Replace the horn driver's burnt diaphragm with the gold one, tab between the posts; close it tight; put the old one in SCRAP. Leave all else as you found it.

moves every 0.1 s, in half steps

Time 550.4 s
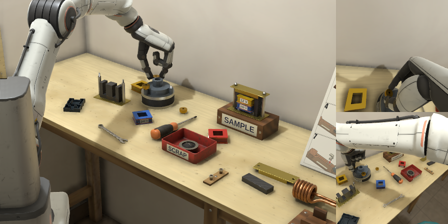C526 R490678694499600501599501516008t521545676i522586678m509562595r486558584l470558576e428597585

R498500499496568499500m500500496l500501497
R498498499497558501500
R499500497497548501500i502488496m500501497r500502498l500501498
R499500497497538501500
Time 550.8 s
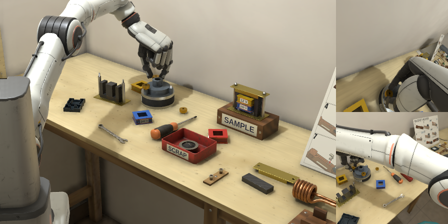C526 R491678694500600501596501471008t520545676i522586678m509563591r486559581l469559573e430614598

R499500497497522501500
R497500497498510499500t504512497m500501499r499502499
hold
hold
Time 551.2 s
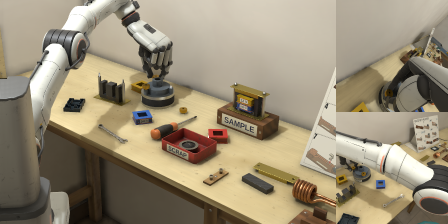C526 R490678694500600500592500460009t521545676i522586678m509564589r486561579l469560572e431622603

hold
R498498499499492502500t501506499i501494499
R498498499500482500500t499500500i500500501
R499498497500468500500t500499500i500501500
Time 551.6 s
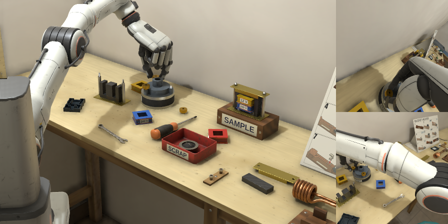C526 R490678694500600500594500467010t521544676i522587679m509564589r485561579l469560572e430618601

R499496497502458501500t500498500i500501499
R499496497502452501500t500497500i500501499
R499494497503444499500t500497500i500502500
R499494497503440499500t500496500i499506500m500498506r500498505l501498505
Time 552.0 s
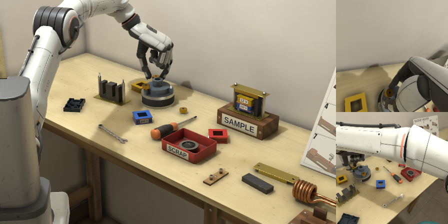C526 R490678694499600499600501503014t521541676i522590678m509564589r485561579l469560572e429602590

R499494497504438499500t500498500m500499506l500498504
R501494498504436499500m500498511r500497510l501497508
R501494498504436499500i500501500m499500506r500499506l500499505
R501496496504438499500i500499500m499501506r500500505l500500504
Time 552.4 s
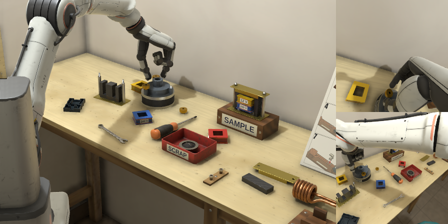C526 R490678695500600499587501549018t521539676i521595678m509562599r486558589l469556580e429591579

R501496496502440501500m500500503r500500503l501500502
R501496498502444501500m500500503r500500503l501500502
R503496499504454499500m500500503r500500503l501500502
R503498497504466499500m500500503r500499502l500500502
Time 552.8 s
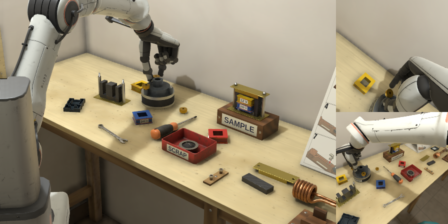C526 R490678695500600499560500580018t521539676i522595678m509562603r486558592l469556582e432588573

R503498497502480501500m500500503r500499502
R503498499502492501500l501499501
Rl501499501
hold
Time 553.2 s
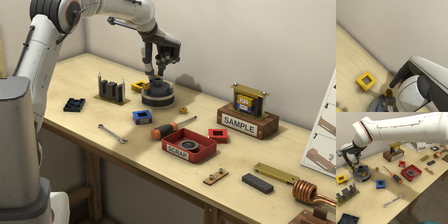C526 R490678694500600500552500585018t521539676i522595678m509562605r486557594l470556584e433588573

Ri500498500
Rt500504501i500494500
R499498497i500494500
R497498497499502502500t500505500i500493500
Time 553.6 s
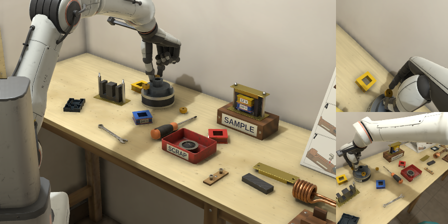C526 R490678694500600500553500585012t521542677i522589679m509562605r486557594l470555584e433588573

Rt500506500i500493500
Rt500506499i500498499
R499498497500502500500t500502499i501495498
R499500497500512500500t501506498i502490497m500500498r500500498l500500499
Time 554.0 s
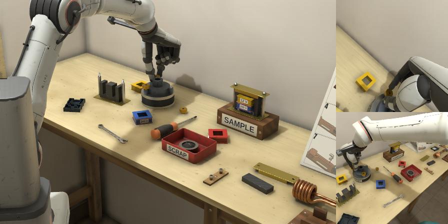C526 R490678694499600500555500584010t521545677i522588678m509562606r486557594l470555584e433588573

R498498499500528500500t501510497i502486496m500499495r500500496l501500496
R497498497500542500500t501513497i502485496r500500496l501501496
R497498497500552500500m500500495r500500496l501501496
R499498497498560499500t503512497m500500495r500500496l501501496
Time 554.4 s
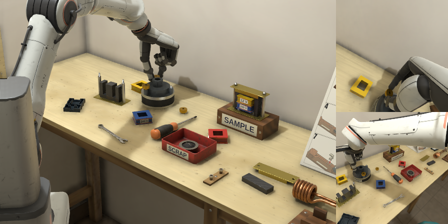C526 R490678694498600501579501561007t520546676i522587679m509562600r486557589l470556580e431589575

R499498497498570499500r500500496
R499500497498578499500m500500496r500501496l500501497
R499500497496578499500m500500496r500501496l500501497
R499500497496576499500
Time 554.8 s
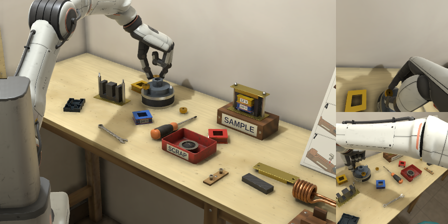C526 R490678694499600501600501509008t519545677i522586678m509562594r486557584l470558576e428597585

R499500497496570499500t504512497m500500496r500501496l500501497
R499500497496560501500
R499500497497550501500t506512496m500501497r500501497l500501498
R499500497497538501500m500501497r499502498l500501499
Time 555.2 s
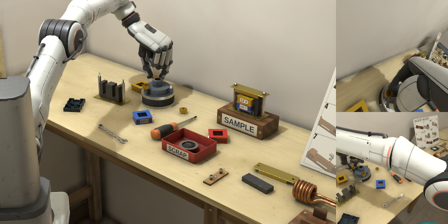C526 R491678694500600501594501467008t518545676i522586678m510563591r486558581l469559573e430614598

R497500497497522501500t508513496m500502498
hold
R497500495498502499500t508513497r500502499
hold
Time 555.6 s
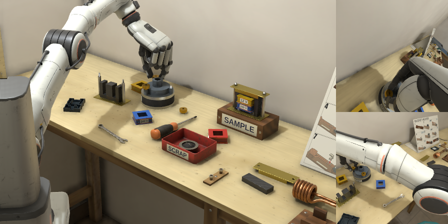C526 R490678694500600500592500461009t519545676i523586678m510564589r486560579l469560572e431622603

Rt506512497i501488496
R499500497500498500500t503506499i500494499r499500500
R499500497500492500500t499500500i500501500r500499500
R499500497500480500500t500499500
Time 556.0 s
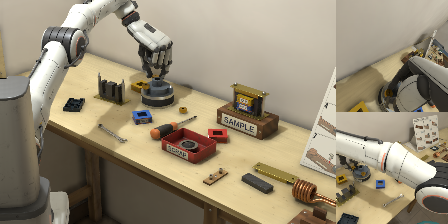C526 R490678695500600500594500466010t518544676i522587679m510564589r486560579l469560572e430620602

R499502497500466500500t500498500i500501500
R499502497502454501500t501498500i500502500
R499500497503444499500t500497500i499503500
R497500497504436499500t501495500i499508499m500501504r500497504l500500503
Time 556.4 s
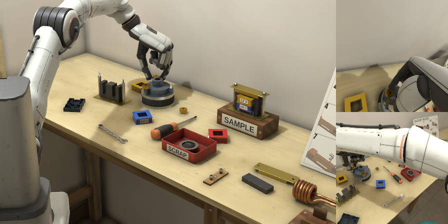C526 R490679694500600499600500503015t519541676i522590679m510564589r486560580l469559572e429604592

R497498497504432499500t501497500i499506499m499498509r500498509l501497507
R499496497504438499500t502499501i500503500m500495509r500500507l501498505
R501496498504450499500t502500500m499498509r500499504l501497507
R501496498503466499500i500499500m500502505r500500503l501499505
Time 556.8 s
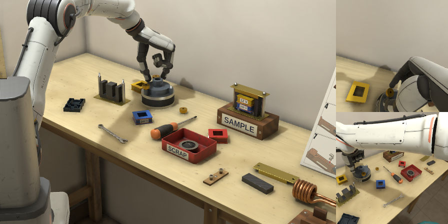C526 R490679694500600499590501544018t521539677i522595678m509561600r486558588l469556580e429593580

R501494498502484501500m500502505l501498504
Rr500500503l500500503
Rr500500503l500500502
Rm499499502r500500503
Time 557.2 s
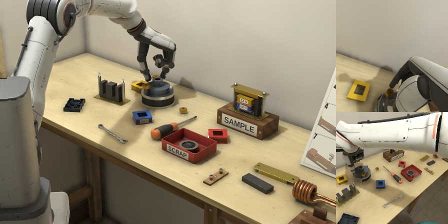C526 R490679694499600500588501547019t522538676i522595678m509562604r486558592l469556585e429591579

Rr500500503
Rt499501500
hold
R501498498
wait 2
Rt499504500i499497500
Rt499505500i500496500l501500500
Ri501495500
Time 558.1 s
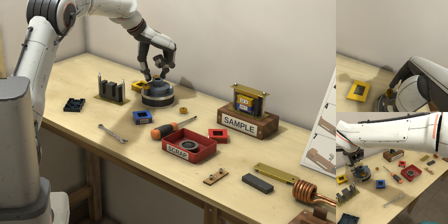C526 R490679694499600500588501547017t522539677i522593678m509561605r486557594l470556585e429591579

R501498498500502500500t499506500i501495500
Rt499506500i501495500
Rt499507499i500495500
R501498496501502498500t499508499i500500499
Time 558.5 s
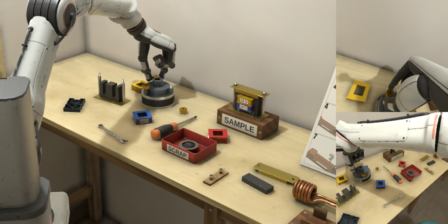C526 R490679695499600500589501546011t523543678i523589679m508561605r486557594l470556585e429592579

R501498496501504498500t499508499i500501500
R499498497500512500500
R501498498500522500500t498506498i500495499r500500499
R501500498500530500500t499514495i501487496m500500496r500500496l500500497
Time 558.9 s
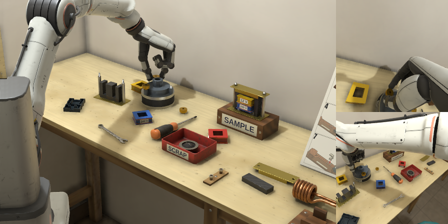C526 R490679694499600501593501537009t523546678i523589678m508562605r486557594l470556585e429593581

R501500498500536500500t501522492i502480493m501499495l501500496
R501498498498538499500t502524492i502479493r500500496
R501498498498538499500m500500495r500500496l501501496
R501498498498538499500t505524492m500500495r500500496
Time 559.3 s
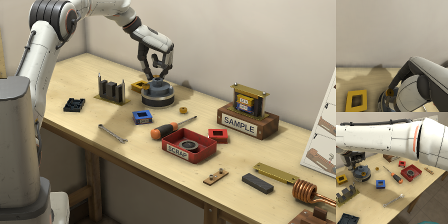C526 R490679695499600501599500510006t518546677i522586677m509561600r486557589l470556580e428599587

R501498496498538499500i503481494r499500496l501501497
R501498496497536501500t508524493m500500496r499501496l500501497
R501498496497534501500m500500496r500501496l500501497
R499498496498522499500
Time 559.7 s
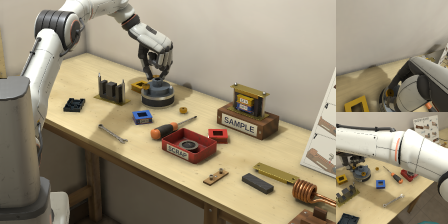C526 R490679695499600501599501483007t517545677i523586678m509561594r486558584l470558576e429608595

Rt510525492m500501496r500501497l500501497
hold
Rm500501497r499501498l500501498
Rt507519495i502486496m500501499
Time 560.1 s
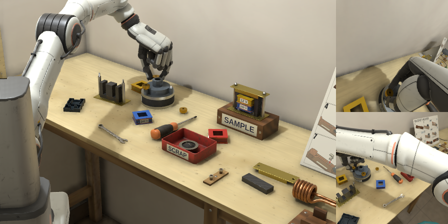C526 R490679694500600500598500480007t518546677i522586678m509563590r486559581l469559573e429610596

R500500500500494500500t502506499i501495499m500500501l500500501
R500500500500486500500t499499500i500501500r501500501
R501500498502470501500t500499500i500501500
R499498497502452501500t500499500i500502500
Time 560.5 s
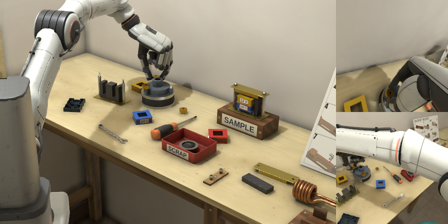C526 R491679694500600500600500492011t517543677i522588678m510563591r487559582l469559574e429605592

R499498497502434501500t500498500i500502500
R499496497503426499500t500494500i499506500m500499502r499499502l501499501
R499494497503440499500t502495500m500497505r500497504l500499502
R499494497504460499500t502497499i499503500m499499510r499499508l501497505
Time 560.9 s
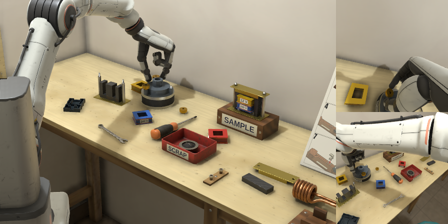C526 R490679694500600499592501539018t520538677i522593678m510561593r486557584l469558575e429593581

R501498498504480501500t502500499i500501500l501497505
R501496496502494501500m500500505r500500504l501497505
R501496498m500500503r500500503l501499503
Rt500502500m500500503r500500503l500500503
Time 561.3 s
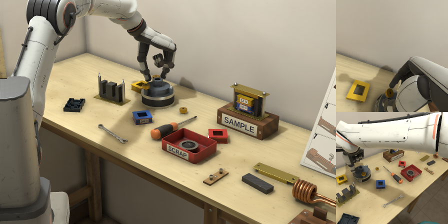C526 R490679694500600500588500547019t522537677i522594678m509560602r486557591l470554581e429591579

Rt499503500i499497500m500502504r500501503l500501504
Rt499505500i500495500l500501503
R499498497t499505500i500495500
Rt499506500i500495500
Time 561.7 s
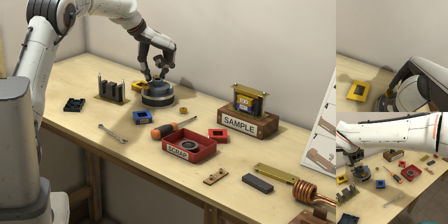C526 R490679694499600500588500547015t523540677i522590678m509562605r486557593l470555585e429591579

R501498498500502500500t498506500i500495500
Rt498506500i500497500
Rt498507499i500500499
R499498496500502500500t498509499
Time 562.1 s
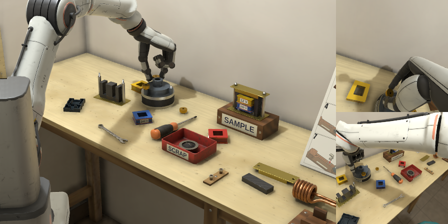C526 R490679695499600500589501546011t523543678i522589678m509562606r486558594l470555585e429591579

R501498496500504500500t498509499
R501498498501512498500t498508499
R501498498501522498500t498508497i500495499m500500499l500500499
R501498498500530500500t500516495i502487497m500500496r500500497l500501497
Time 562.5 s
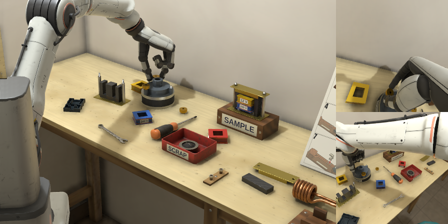C526 R490679694500600501593500537009t522546678i522589678m509562606r486558593l470556585e429593580

R503498499498536499500t501523492i503480494m500499495r500500496l501501496
R501498498498538499500t502525491i503479493m500500495r500500496l501501496
R501498498500538500500t503525491i503481493m500500495r499500496l501501496
R501498498500538500500t505525492m500500496r499500496l501501497
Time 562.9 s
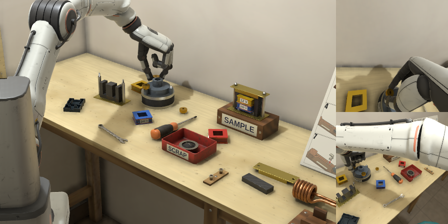C526 R490679695500600501599500510007t519547677i522587677m509562600r486558589l470557580e428598587

R501498498497538501500t507525492m500500496r500501496l500501497
R501498496497538501500m500500496r500501496l500501497
R501498496498534499500
R499498496498520499500t511525492i502483494m500500496r500501496l500501497
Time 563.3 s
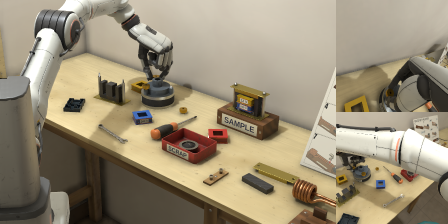C526 R490679695500600501599500483007t516546677i523586677m510563595r486558584l470558576e429608594

Rt512526492m500500496r500501496l500501497
hold
R501498498500502500500t513526492m500501497r499502498l500500498
hold
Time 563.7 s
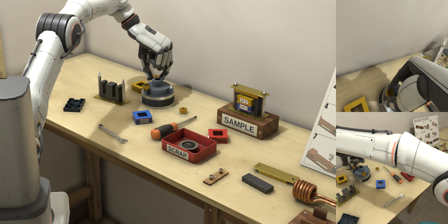C526 R490679695500600500598500481007t516546677i523586677m510563590r486559580l469559573e429609596

hold
Rt511520494i501487496
Rt504507499i500496499
Rt500499500i500501500m500500501r500499500
Rt500499500i500501500
R499498497t501499500i500502500
Rt501499500i500503500
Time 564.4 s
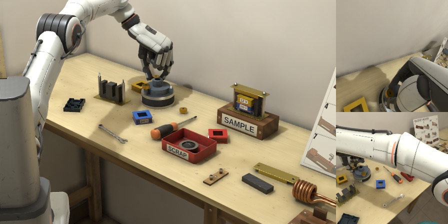C526 R491679694500600500598500480011t516543677i523588677m510564590r486560580l469559572e429610596

Rt502494499i500507500m500499502r500500502l500499502
Rt504490499i499511500m500500503r500499503l500499504
Rt504492500i499509501m499498510r500498508l501498504
Rt503497500i499504501m499498511r500499506l502498508
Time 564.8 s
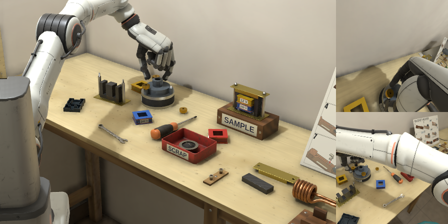C526 R491679694500600500598500480024t519535676i522598677m509563594r486558584l468558576e429610596

Ri499499500m499499510l501499505
Ri499497500m500500503r500500503l500500504
R499494497t501501500m500501503r500500503l500500502
R499478497r500500503l501500502
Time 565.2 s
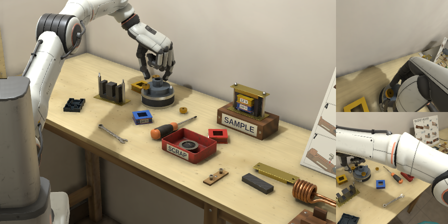C526 R490679694500600500598500480023t521535676i521598678m509561603r486558589l469556581e429610596

R501460496500498500500r500500503l501500502
R509442486500490500500i500499500r500500503l501500502
R517438474500480500500
R527456460500470500500r500499502l500499501
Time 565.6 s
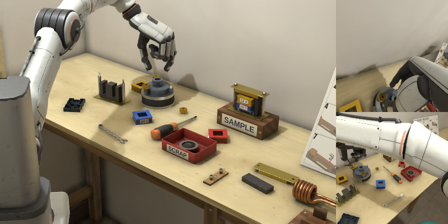C526 R492668692500600500599500488022t521536676i521598678m509562605r486558593l470556584e429603591

R533484454500462500500
R538498447500456500500
R542498440503450499500m500500501
R547498431503444499500
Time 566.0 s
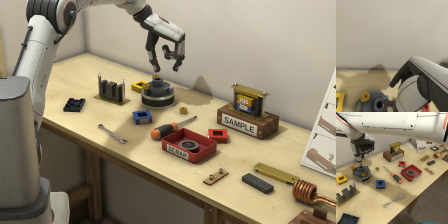C526 R500666681500600499598501521022t521536676i522597678m509562605r486557594l469555584e430588574

R550496428503442499500
R549504432503444499500
R545522437502448501500
R537542449502458501500
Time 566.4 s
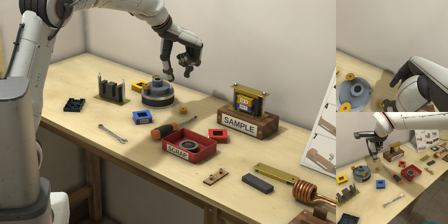C526 R510668666499600499580501560022t521536676i522597678m509561605r486557594l469555584e432580558

R522562471503478499500
R507570492
R501560498
R499538497
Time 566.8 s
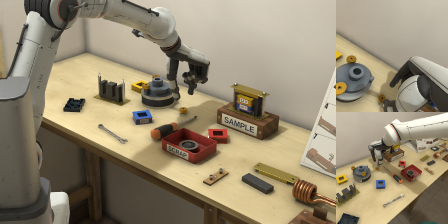C526 R513682663500600500574500568022t521536676i522597678m509561605r486557594l469555584e435581558

R499514497
hold
hold
R499512497i500499500
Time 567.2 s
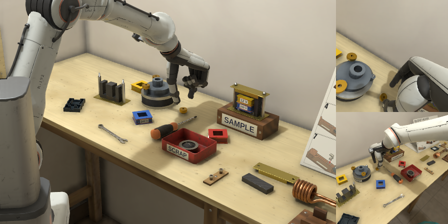C526 R513684663500600500574500567022t521536676i522597678m509561605r486557594l469555584e435581559

R497526495t500502500i500496499m500501500r500500499
R497532495t501506499i501492498m500500497r500501497l501501498
R499528497t500501500i500499500m500501500r500501500l501500500
R499526497m500500501r500500501
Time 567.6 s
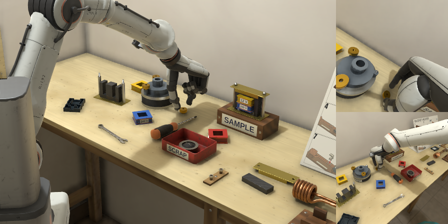C526 R513691662500600500574500567016t522540676i522592677m509562604r486557592l470556583e436582560

R499522497i499504501
R499512497
Rt500499500
R498498499
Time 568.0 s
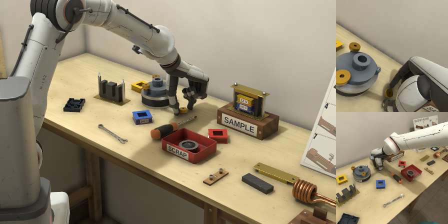C526 R513694662500600500574500567021t521537676i522596678m509562605r486557594l470555584e437583561

hold
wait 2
Rt500504500i500495500
R499498497500498500500
Rt500504500i500495500
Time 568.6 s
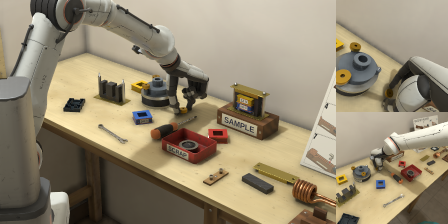C526 R513694662500600500573500568016t522540676i522592678m509562605r486557594l470555584e437583561

Rt500504500i500494500
hold
Rt500503500i501494500
Rt500503500i500498499
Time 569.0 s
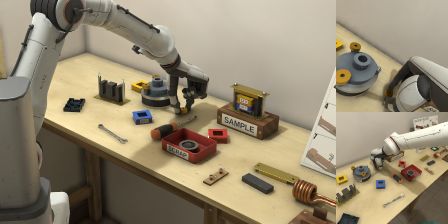C526 R513694662500600500573500568010t522543677i522588679m509562605r486557594l470555584e437583561

Rt500501500i500496499
R498496499t500505499i500494498m500500497r500500497l500501498
R500490500t501509497i502490497m500499495r500500496l501500496
R501472498r500500496l501501496
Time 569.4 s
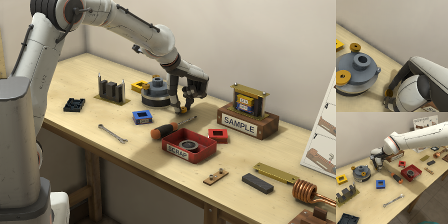C526 R513693662500600500573500568009t521544676i522586678m509562602r486557591l470556582e437583561

R499452497t501510497i501490497m500500495r500500496l501501496
R499426497i501491498m500500495r500500496l501501496
R498410499500498500500r500501496
R495402503500488500500m500500496r500501496l500501497
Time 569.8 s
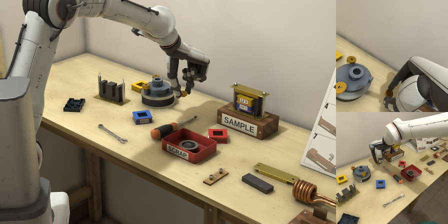C526 R513677663500600501572500569008t521544676i522586678m509562597r486557586l471557577e434580557

R491412508500476500500m500500496r500501496l500500497
R489446513500464500500m500500496r499501496l500501497
R488480517500454500500m500500496r499501497l500501497
R488500519499450502500
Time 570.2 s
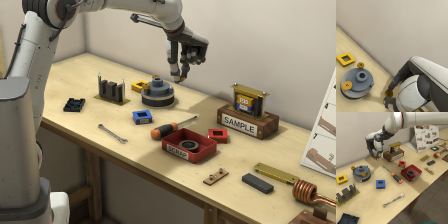C526 R511667666500600500549500587009t521544676i522586678m510562592r486558581l470558574e434579555

R487500521500446500500t502510498m500501497r500502498l500501498
R485500522502444501500
R485500522501442503500m500502498l500501499
R485500522501440503500r499502499
